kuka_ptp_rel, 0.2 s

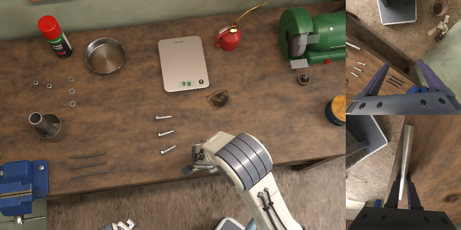R joints 15 38 133 -51 23 157, 541 -327 15, -16 -26 -95, 85 -53 0, 16. L joints -23 12 110 0 58 23, 622 43 235, 0 0 -100, 0 100 0, 80. Torso joints 770. Camera 542 -64 1210, 18 -24 -95, -80 -60 0

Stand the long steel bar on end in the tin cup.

R: PTP_REL {A1 -0.24, A2 -2.12, A3 0.67, A4 1.64, A5 0.44, A6 -1.48}
R: GRIP(0.0)
L: PTP_REL {A1 0.01, A2 -0.06, A3 0.07, A4 0.00, A5 -0.03, A6 -0.01}
